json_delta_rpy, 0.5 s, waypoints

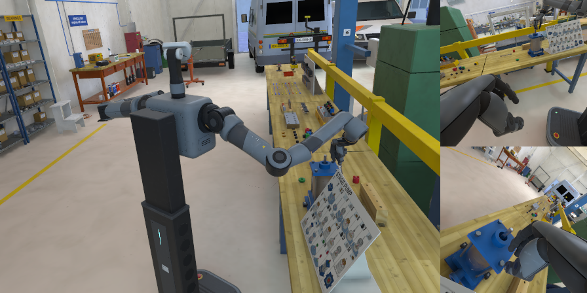R 437 -582 279, 8 0 -100, 67 74 6, 19, tips 17 29 123, 25 65 124, 6 64 124, -13 40 67. L 334 381 283, -33 -27 -91, -65 76 0, 15, tips 17 -24 124, 25 -69 125, 6 -44 75, -13 -40 67. Base. Camera -907 -1045 933, 70 60 -38, 63 -77 -7

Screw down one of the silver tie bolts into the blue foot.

{"right": {"position": {"x": -0.2, "y": 0.3, "z": 31.5}, "rotation": {"roll": 0.2, "pitch": -0.4, "yaw": 0.1}, "thumb": {"thumb_x": 0.1, "thumb_y": -0.1, "thumb_z": 0.1}, "index": {"index_x": 0.2, "index_y": 0.2, "index_z": 0.0}, "middle": {"middle_x": 0.0, "middle_y": -0.1, "middle_z": 0.0}, "ring": {"ring_x": -0.2, "ring_y": 0.1, "ring_z": -0.6}}, "left": {"position": {"x": 0.0, "y": 0.0, "z": -0.1}, "thumb": {"thumb_x": 0.1, "thumb_y": 0.0, "thumb_z": 0.0}, "index": {"index_x": -0.4, "index_y": -0.1, "index_z": 0.0}, "middle": {"middle_x": 0.0, "middle_y": 0.5, "middle_z": 0.2}, "ring": {"ring_x": 0.0, "ring_y": 0.2, "ring_z": 0.1}}}
